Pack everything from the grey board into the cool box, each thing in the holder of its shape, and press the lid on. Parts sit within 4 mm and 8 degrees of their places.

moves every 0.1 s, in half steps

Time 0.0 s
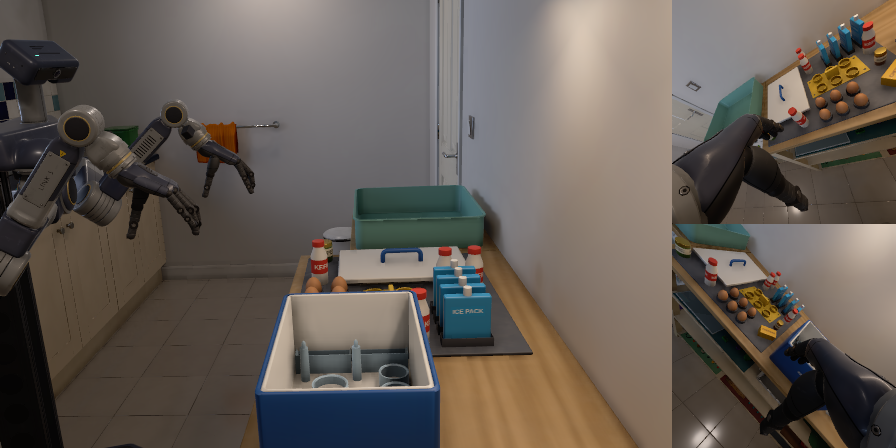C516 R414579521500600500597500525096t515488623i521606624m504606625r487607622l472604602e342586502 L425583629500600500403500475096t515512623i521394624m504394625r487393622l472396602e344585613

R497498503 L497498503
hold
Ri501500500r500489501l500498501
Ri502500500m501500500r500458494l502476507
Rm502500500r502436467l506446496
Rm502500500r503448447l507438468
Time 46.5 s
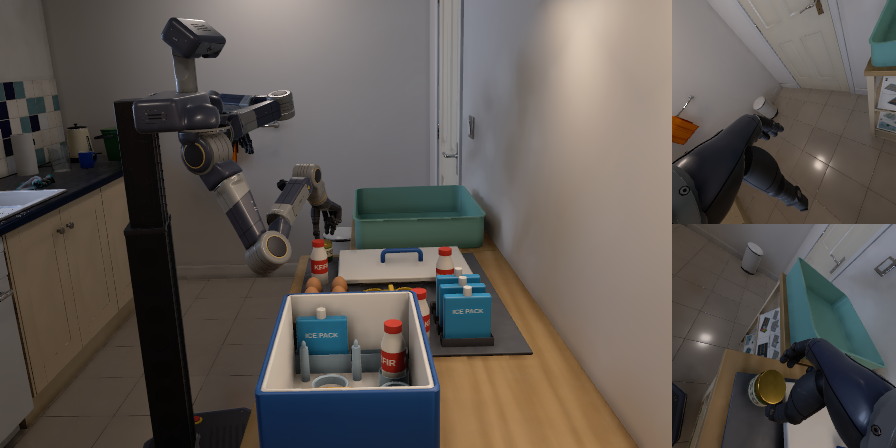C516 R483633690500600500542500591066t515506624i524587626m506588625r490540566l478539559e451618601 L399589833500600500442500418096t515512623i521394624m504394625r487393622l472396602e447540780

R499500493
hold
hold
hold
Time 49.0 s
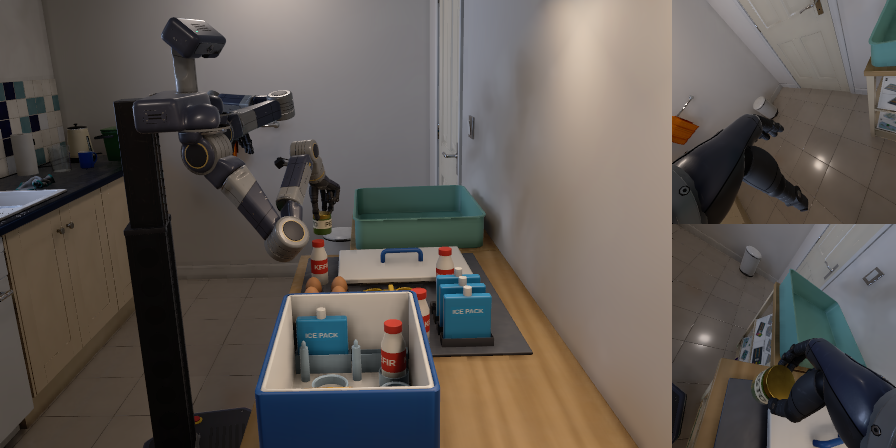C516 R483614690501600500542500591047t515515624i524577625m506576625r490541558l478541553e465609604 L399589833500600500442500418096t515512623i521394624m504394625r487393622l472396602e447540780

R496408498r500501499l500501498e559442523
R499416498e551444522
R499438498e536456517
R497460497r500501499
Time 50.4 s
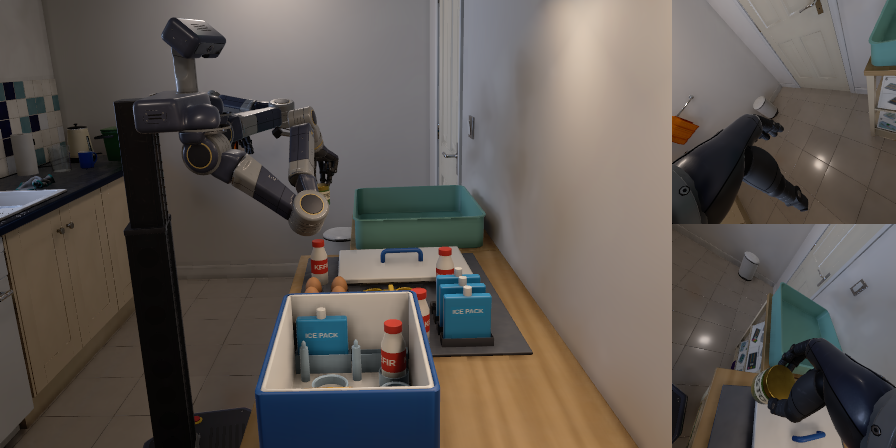C516 R483595690500600499542500591047t515515624i524577625m506576625r490542556l478542551e477595609 L399589833500600500442500418096t515512623i521394624m504394625r487393622l472396602e447547782

hold
hold
B499496500
B497487500
B495476500
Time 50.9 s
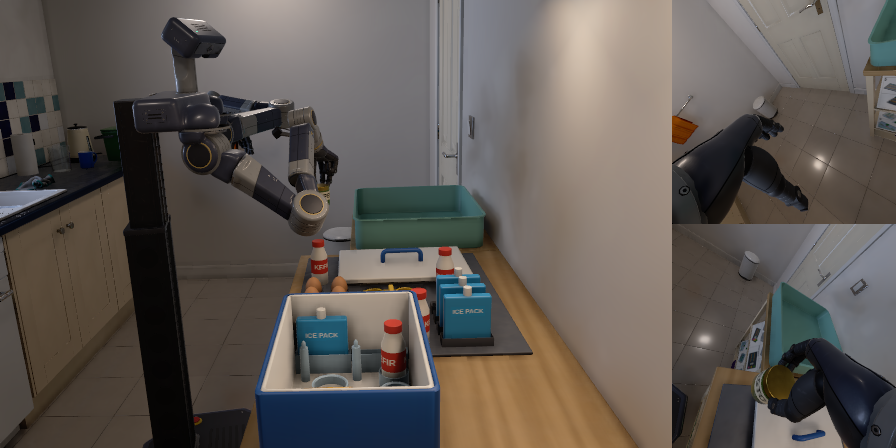C516 R482595689500600499542501591047t515515624i524577625m506576625r490542556l478542551e477596607 L399589832500600499442499418096t515512623i521394624m504394625r487393622l472396602e447547779

B493465500
B491455500
B489447500
B488441500
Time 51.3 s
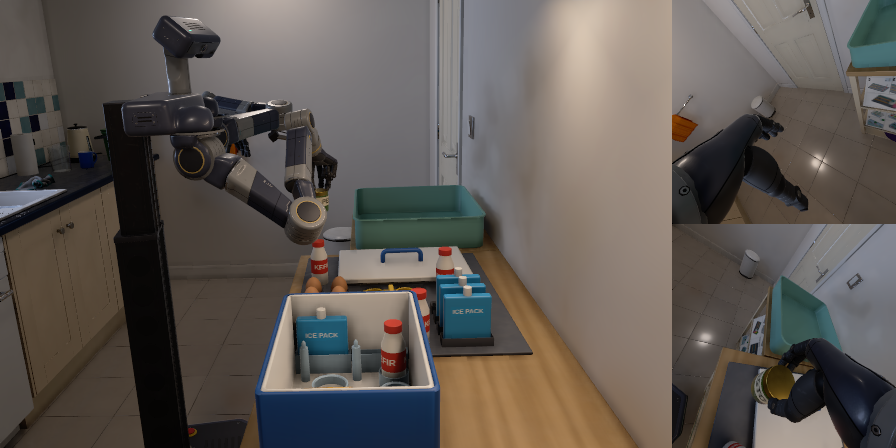C516 R482595668500600500542500591047t515515624i524577625m506576625r490542556l478542551e476596587 L398589812500600500442500418096t515512623i521394624m504394625r487393622l472396602e446547760

B487438500
B487436500
B487437500
R499498498 B488440500
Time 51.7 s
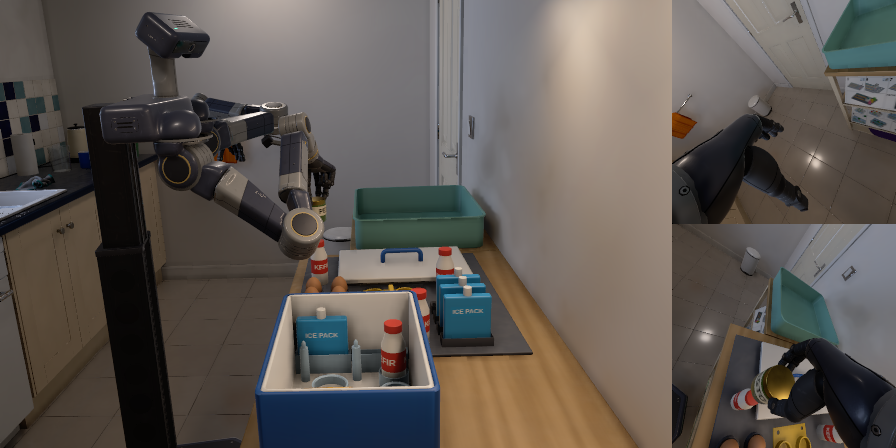C516 R481595641501600500542500591047t515515624i524577625m506576625r490542556l478542551e476596560 L397589784500600500442500418096t515512623i521394624m504394625r487393622l472396602e445547732

B489445500
Rt501530493r499501500 B490452500
B492461500
B494471500
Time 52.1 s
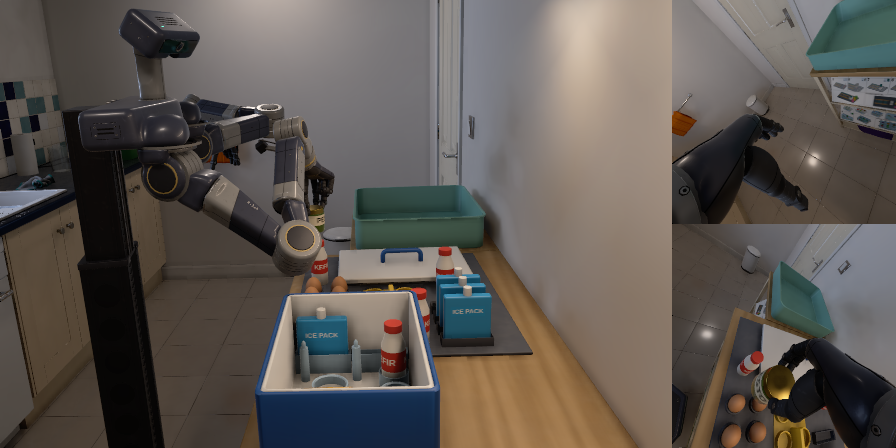C516 R480595618500600500542500591047t514515624i524577625m506576625r490543556l478542551e475596538 L397588761500600500442500418096t515512623i521394624m504394625r487393622l472396602e444547710

B497482500
hold
hold
hold
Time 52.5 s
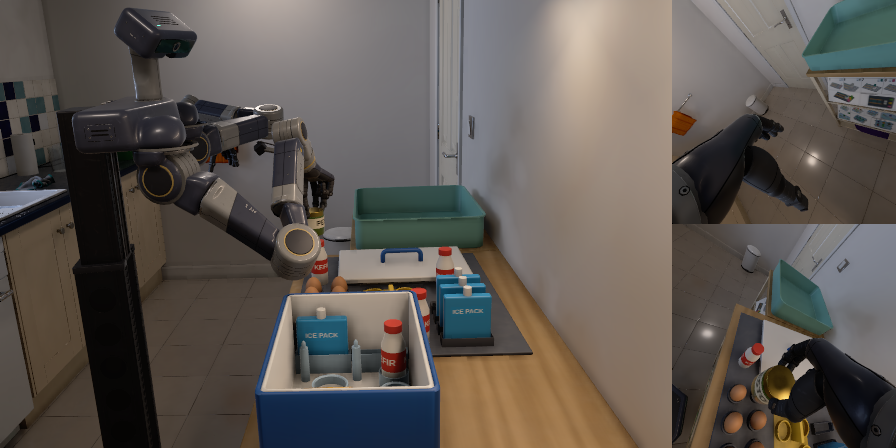C516 R481595614500600500542500591046t514515624i524577625m506577625r490543556l478542551e475596533 L397588757500600500442500418096t515512623i521394624m504394625r487393622l472396602e445547706

hold
hold
hold
hold
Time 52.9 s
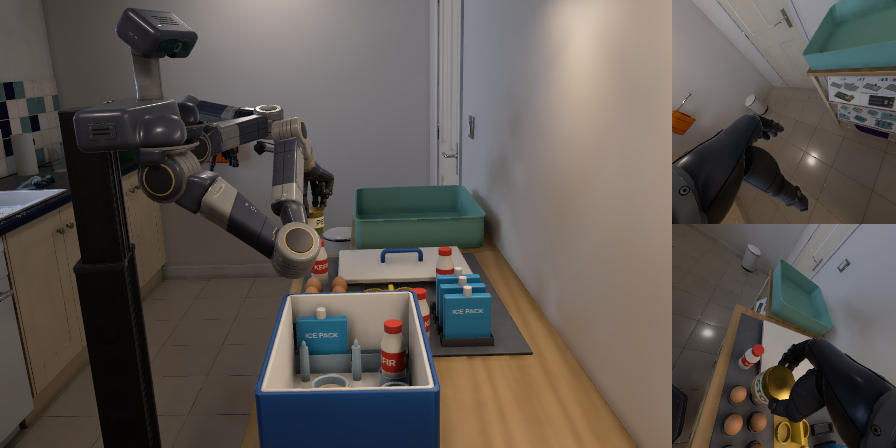C516 R480595614501600500542500591046t514515624i524577625m506577625r490543556l478542551e475596534 L396589757500600500443500418096t515512623i521394624m504394625r487393622l472396602e444547706

hold
hold
hold
hold
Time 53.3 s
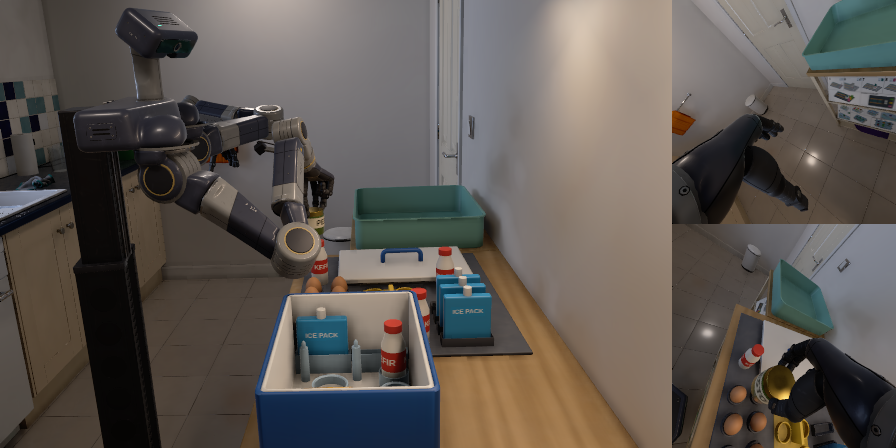C516 R480595615500600499542500591046t514515624i524577625m506577625r490543556l478542551e475596534 L397589758500600500442500418096t515512623i521394624m504394625r487393622l472396602e444547706

Re509478479
Re515458463
Rt503530493e516448460
Re513448463
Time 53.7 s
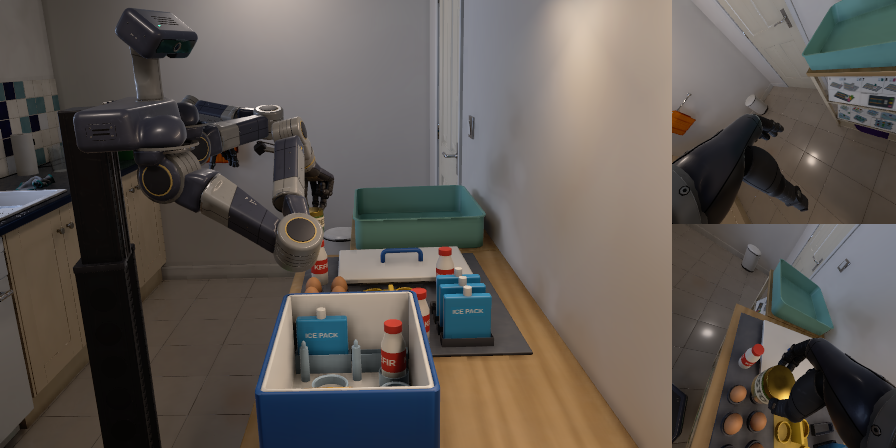C516 R480595614501600499542500591046t514515624i524577625m506577625r490543556l478542551e477588528 L396589757500600500442500418096t515512623i521394624m504394625r487393622l472396602e444547706

Re507464475
hold
hold
R498484491500498500500
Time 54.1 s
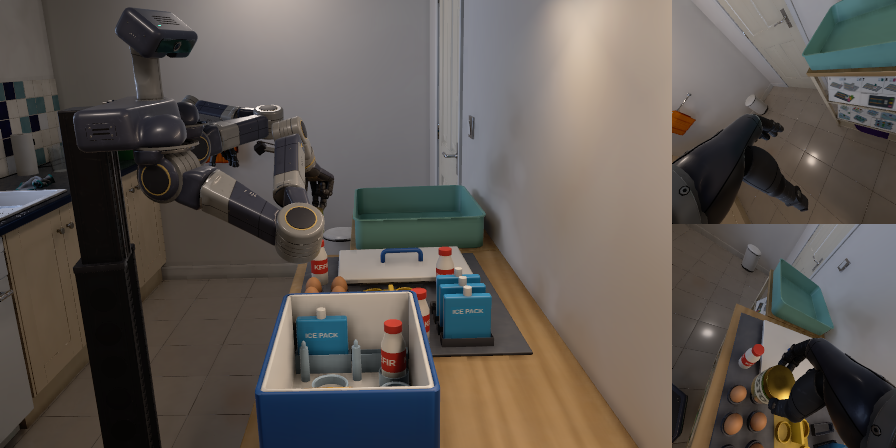C516 R480595614500600499542500591046t514515624i524577625m506577625r490543556l478542551e478584524 L396589758500600500442500418096t515512623i521394624m504394625r487393622l472396602e444547706

R500470479500496500500
R504466449500496500500
R506470421500496500500
R506482400500494500500e458518428
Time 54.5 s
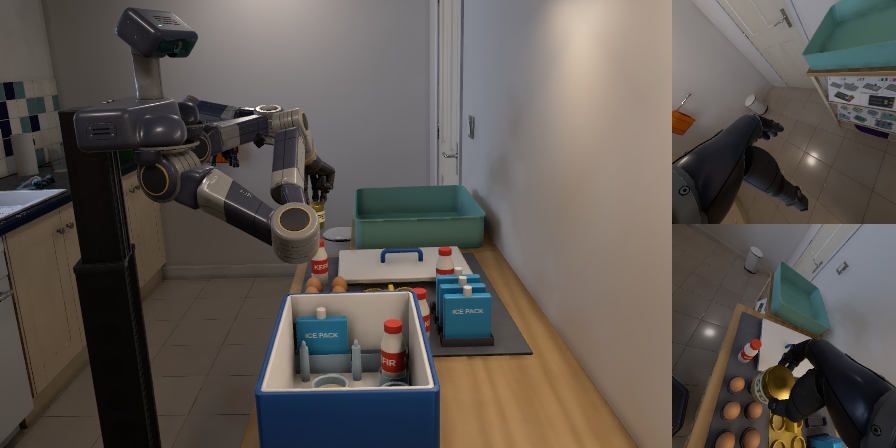C516 R481589605501600499539500592046t514515624i524577625m506577625r490543556l478542551e476583518 L397589758500600499442500418096t515512623i521394624m504394625r487393622l472396602e444547706

R508492393e446526422
R508500390500496500500e436530426
R508504390500494500500e430532434
R509504391e428528441
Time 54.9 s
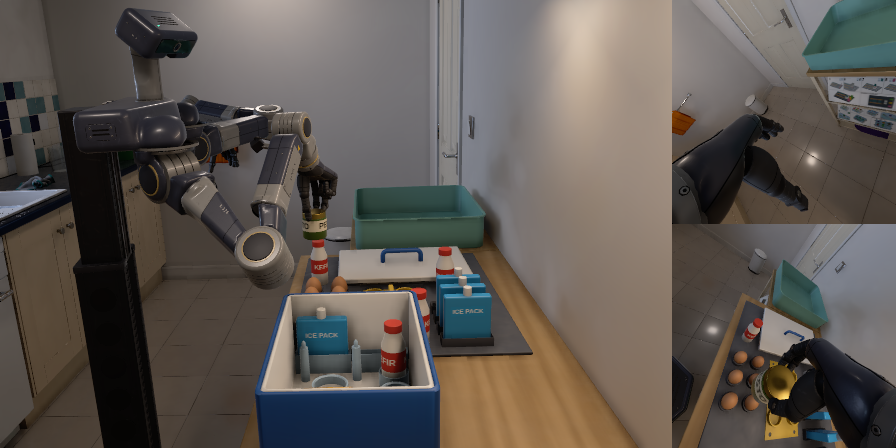C516 R483589581501600500536500593046t514515624i524577625m506577625r490543556l478542551e462590502 L396589757500600500442500418096t515512623i521394624m504394625r487393622l472396602e444547706

R509504391497496500500t504530493e424508436
R509504391497494500500e424498439
R508504390498494501500e422490443
R509504391500494500500e422482446
